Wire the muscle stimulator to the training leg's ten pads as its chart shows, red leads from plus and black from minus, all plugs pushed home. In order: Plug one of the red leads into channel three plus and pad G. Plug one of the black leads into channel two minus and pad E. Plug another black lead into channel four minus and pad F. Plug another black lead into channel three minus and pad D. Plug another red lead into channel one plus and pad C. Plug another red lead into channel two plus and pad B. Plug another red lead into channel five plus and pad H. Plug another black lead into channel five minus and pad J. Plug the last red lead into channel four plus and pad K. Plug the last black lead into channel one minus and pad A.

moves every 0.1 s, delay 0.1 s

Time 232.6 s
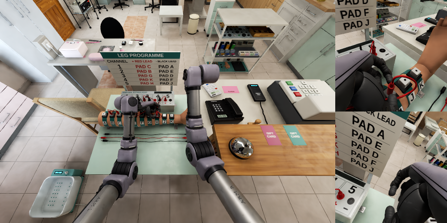C560 R527626363479598495504506600009t516529608i522563609m505543574r489540566l473538559e531615271 L482655334552576462456486411008t516470608i522437609m505457573r489460565l473462558e453637253 E500560

L499480500500499500500t500499500i500501500
L497473501500498501500
L491470506502495505500
L484470510504491509500
L481475511504489512500t499499500
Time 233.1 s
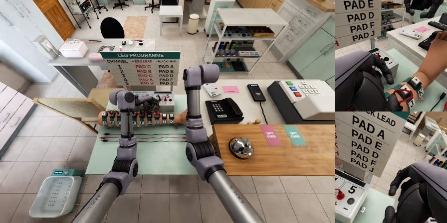C560 R527626363479598495504506600009t516529608i522563609m505543574r489540566l473538559e531616271 L480642336551580467462486409009t516471609i522437610m505457574r489460566l473463559e454634256 E500560

L480478511504488513500
L480482511505488513500
L479484511505489513500
L479483512505488513500
L480484512504488512500
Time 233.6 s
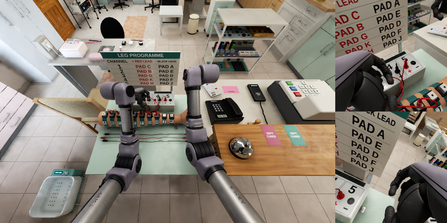C560 R527626363479598495504506600009t516529608i522563609m505543574r489540566l473538559e531616271 L468632342536592484486488402008t515470609i522437610m505457574r489460566l473463559e458630260 E500560

L483486510504490511500
L486488509504492510500
L489491507503494508500
L492494505502495505500
L496497502501497503500
